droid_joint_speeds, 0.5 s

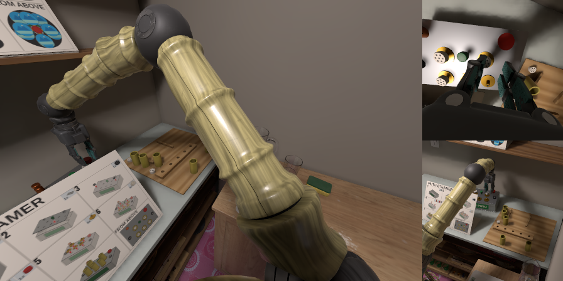R joints 130 1 37 77 -31 -63 16, 835 69 150, 0 1 -100, 41 -91 -1, 35. Torso joints 537. Base. Camera 120 -53 574, 66 -50 -56, -60 -80 0

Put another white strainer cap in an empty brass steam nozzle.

[-0.07, 0.22, -0.13, -0.05, -0.08, -0.02, -0.13, 0.69, -0.001, 0.000, 0.000, 0.000]
